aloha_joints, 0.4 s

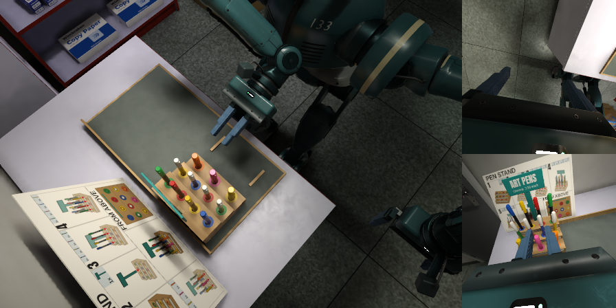R joints 131 -4 -109 119 -121 90 -52, 428 58 216, 92 0 -38, -1 -100 -1, 24. L joints 15 110 -6 106 111 -94 13, 337 473 188, 0 0 -100, 0 -100 0, 110. Torso joints 305. Base. Camera 598 267 824, -24 -25 -94, -70 72 -2
[0.265, 1.922, -0.100, 1.843, 1.945, -1.644, 0.224, 1.00, 2.279, -0.064, -1.897, 2.077, -2.116, 1.567, -0.911, 0.22, 0.305, 0.000, 0.000, 0.000]

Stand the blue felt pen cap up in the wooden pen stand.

[0.266, 1.922, -0.101, 1.843, 1.945, -1.644, 0.224, 1.00, 2.303, -0.057, -1.861, 2.089, -2.080, 1.586, -0.923, 0.22, 0.305, 0.000, 0.000, 0.000]
